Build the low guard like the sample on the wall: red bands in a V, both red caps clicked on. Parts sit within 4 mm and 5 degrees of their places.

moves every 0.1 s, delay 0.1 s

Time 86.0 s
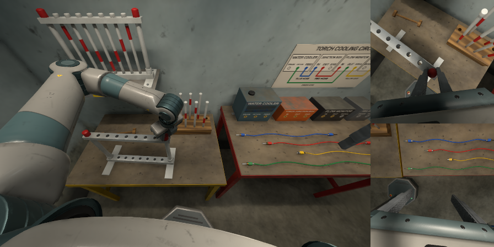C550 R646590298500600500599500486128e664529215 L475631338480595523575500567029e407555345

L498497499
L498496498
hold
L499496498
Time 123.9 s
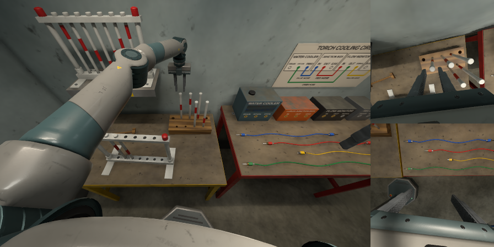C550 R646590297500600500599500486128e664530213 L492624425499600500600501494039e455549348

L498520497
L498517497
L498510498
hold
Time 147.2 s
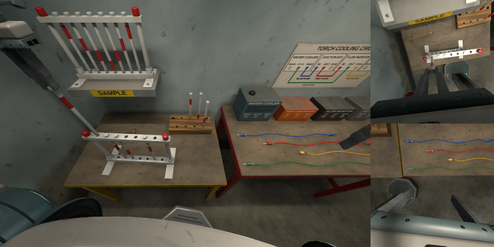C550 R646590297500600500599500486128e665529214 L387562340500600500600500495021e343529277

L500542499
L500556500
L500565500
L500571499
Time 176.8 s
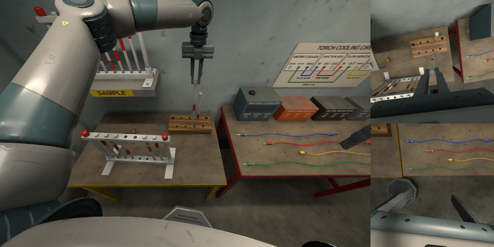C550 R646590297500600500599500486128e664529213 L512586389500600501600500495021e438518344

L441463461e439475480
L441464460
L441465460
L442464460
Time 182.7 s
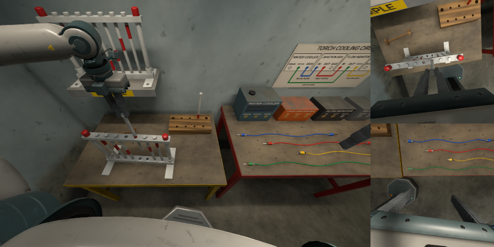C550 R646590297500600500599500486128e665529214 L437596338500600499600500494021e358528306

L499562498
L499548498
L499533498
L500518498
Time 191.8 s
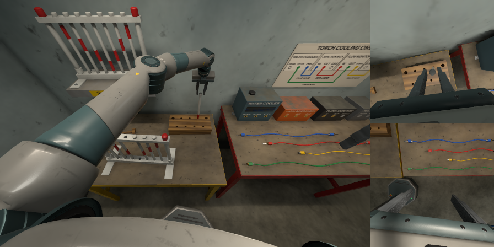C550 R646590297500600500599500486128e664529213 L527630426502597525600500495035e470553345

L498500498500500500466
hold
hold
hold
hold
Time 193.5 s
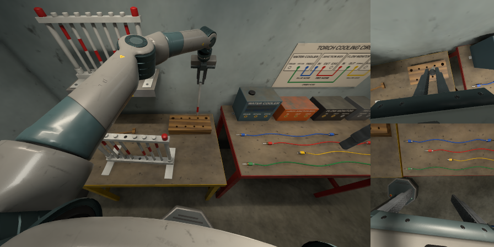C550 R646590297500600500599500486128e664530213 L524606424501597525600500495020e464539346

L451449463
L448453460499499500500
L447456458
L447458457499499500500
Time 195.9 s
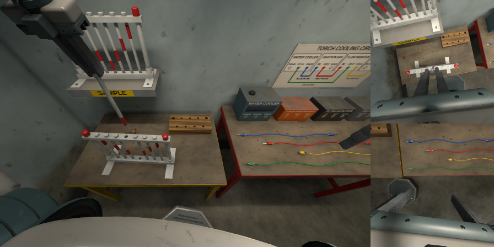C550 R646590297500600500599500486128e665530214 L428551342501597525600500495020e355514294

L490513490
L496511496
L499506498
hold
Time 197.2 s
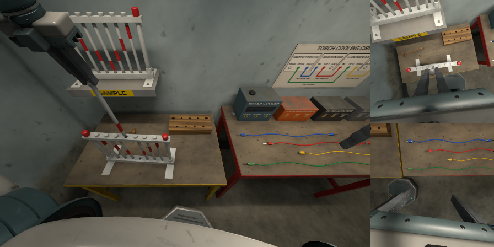C550 R646590297500600500599500486128e665529214 L425555339501597525600500495020e351520290

hold
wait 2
L499500500
L499501500
L499503500
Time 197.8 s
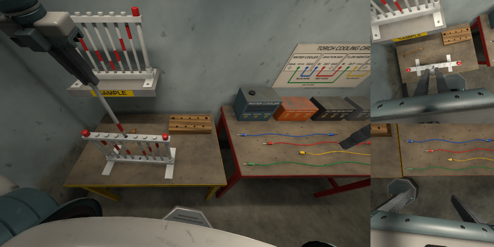C550 R646590297500600500599500486128e665529214 L425556339501597525600500495020e351519290

L499505499
L499506499
L499506499
L499506499
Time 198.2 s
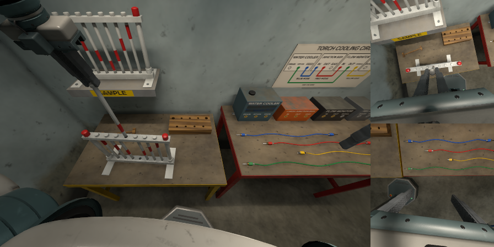C550 R646590297500600500599500486128e665529214 L425557339501597525600500495020e351520290

L499506499
L499506498
L499505498
L499504498
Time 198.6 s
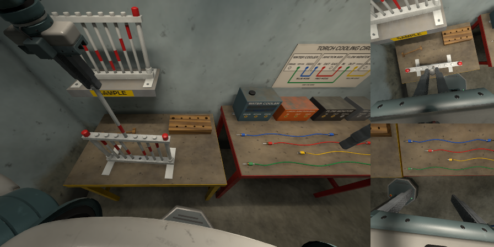C550 R646590297500600500599500486128e665529214 L425560339501597525600500495020e350521290

hold
hold
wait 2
L500504499
L500512499
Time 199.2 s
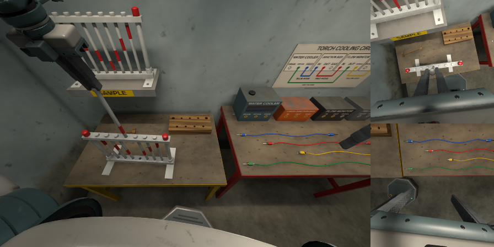C550 R646590297500600500599500486128e665529214 L425561339501597525600500495020e350522290

L500527499
L499542499e494516497
L499556498
L499566498
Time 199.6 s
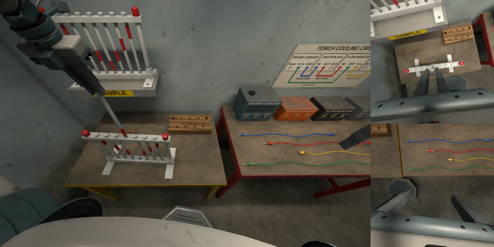C550 R646590297500600500599500486128e665529214 L425567339501597525600500495020e349525290

L500571498
L500574498
L500574498e496526501
L500574498e497524502
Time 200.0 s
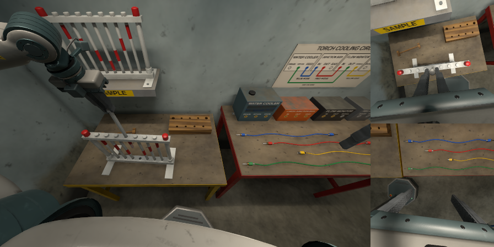C550 R646590297500600500599500486128e665529214 L425589340501597524600500495020e347534289

L500569498e497521502
L499562497e499519503
L499548497
L500533498
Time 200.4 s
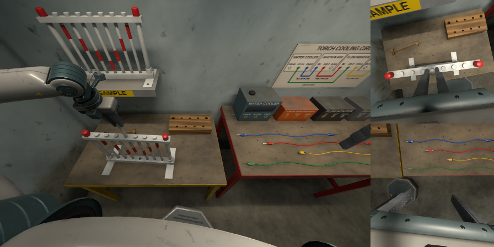C550 R646590297500600500599500486128e665530214 L425612340501597524600500495020e346541290

L500518498
L500508499
hold
hold
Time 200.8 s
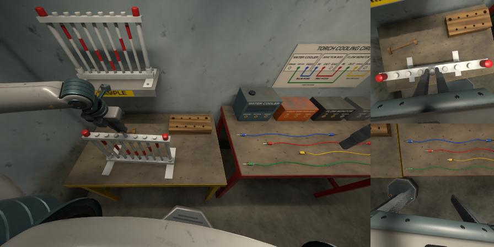C550 R646590297500600500599500486128e665529214 L425620339501597525600500495020e346544290

hold
hold
L500501499
L500503499
L500505499
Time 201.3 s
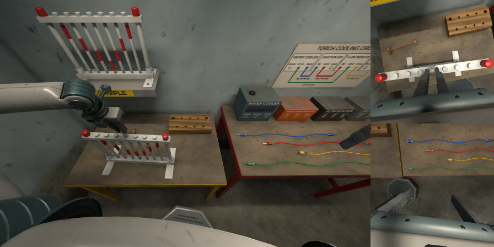C550 R646590297500600500599500486128e665529214 L425621339501597525600500495020e346544290

L500506499
L499506499
L499506499
L499507498
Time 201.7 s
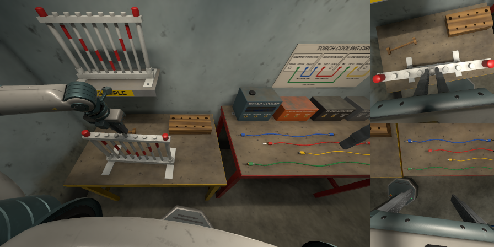C550 R646590297500600500599500486128e665529214 L425623339501597525600500495020e346544291

L500507498
L500507498
L500506499
hold
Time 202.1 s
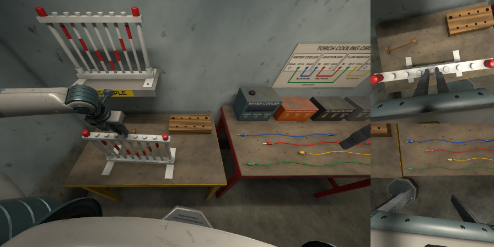C550 R646590297500600500599500486128e665529214 L425626339501597525600500495020e346545291

L500502499
hold
hold
hold
L500503499
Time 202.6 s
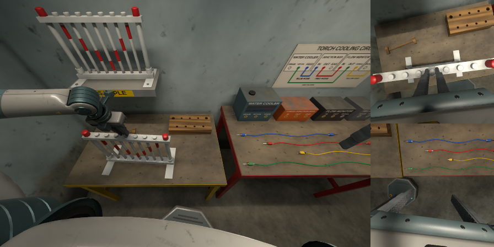C550 R646590297500600500599500486128e665529214 L425627339501597525600500495020e346546291

L500507499
L499511499
L499512499
hold
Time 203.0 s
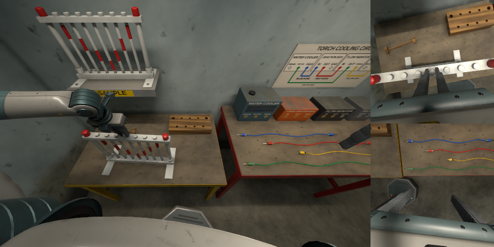C550 R646590297500600500599500486128e665529214 L425629339501597525600500495020e347546292

L500505498
hold
hold
hold
L500500499500501500516
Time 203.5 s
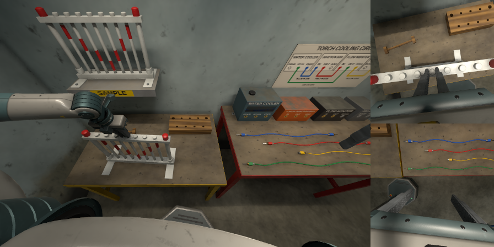C550 R646590297500600500599500486128e665529214 L425631339501597525600500495020e347547292

hold
hold
L499500499500500500500
hold
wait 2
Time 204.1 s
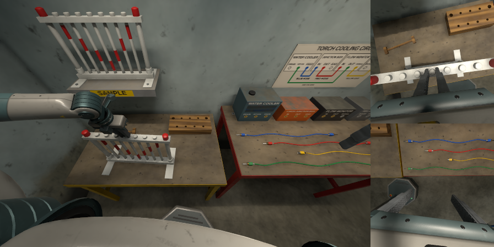C550 R646590297500600500599500486128e665529214 L425631339501597525600500494035e347547292

hold
hold
hold
L500493499
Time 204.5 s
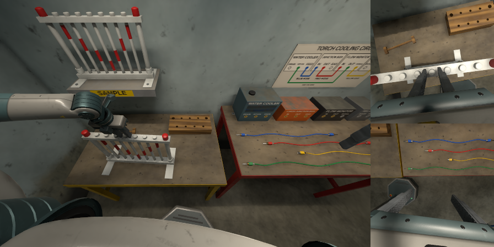C550 R646590297500600500599500486128e665529214 L425631339501597525600500495036e347547292

L500487500
L500476503
L501468509499500500500
L502461522498500500500e509480512
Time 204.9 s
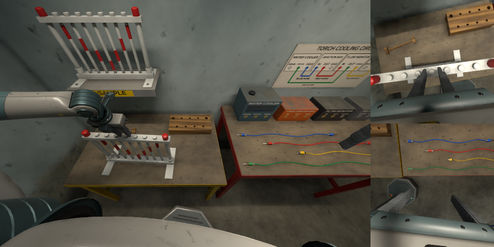C550 R646590297500600500599500486128e665529214 L425628340501597525600500495036e346546292

L505457534
L508458543
L510462543501500500500
L510471535
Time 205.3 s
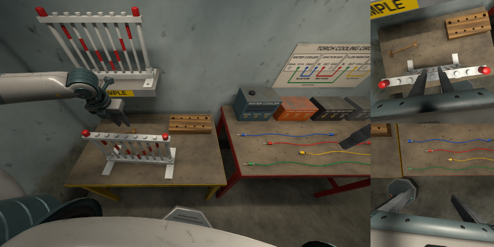C550 R646590297500600500599500486128e665529214 L426616348501597523600500495036e349540296

L507479525502500500500
L504487514
hold
hold
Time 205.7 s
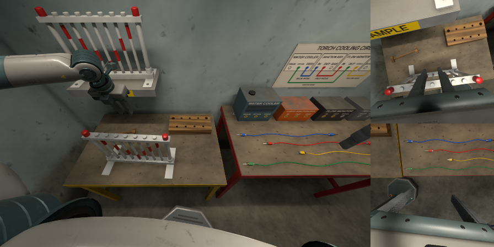C550 R646590297500600500599500486128e665529214 L429608358501597524600500495036e353536301

hold
hold
hold
hold
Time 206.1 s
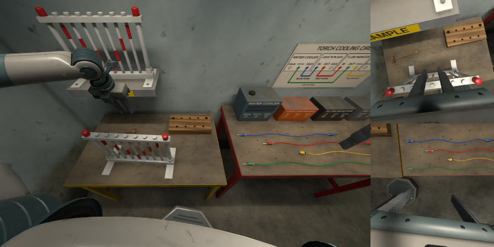C550 R646590297500600500599500486128e665529214 L429608359501597524600500494036e354536301

hold
hold
hold
hold
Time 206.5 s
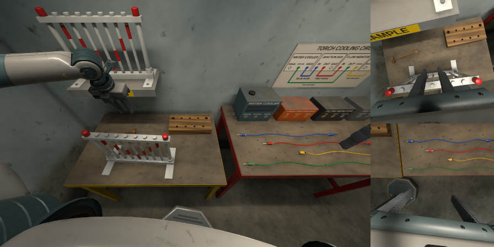C550 R646590297500600500599500486128e665529214 L429608359501597524600500494036e353536301

done
